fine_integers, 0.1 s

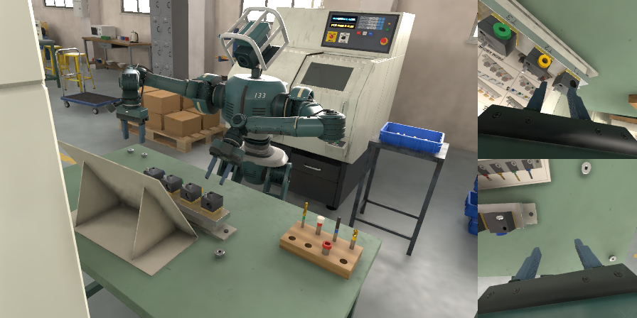R 439 -313 182, 0 -1 -100, 0 -100 1, 66. L 497 66 138, 71 -7 -70, -16 95 -26, 40. Base. Camera 1327 496 631, -84 -35 -41, -41 91 6
43891,-31310,18165,31341,-44,-14,6574,49700,6561,13780,-3129,23366,-2308,4010,0,0,0

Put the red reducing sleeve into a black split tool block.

43902,-31315,18193,31337,-45,-11,6574,50366,10673,14047,-8626,22954,-3191,4010,23,17,0
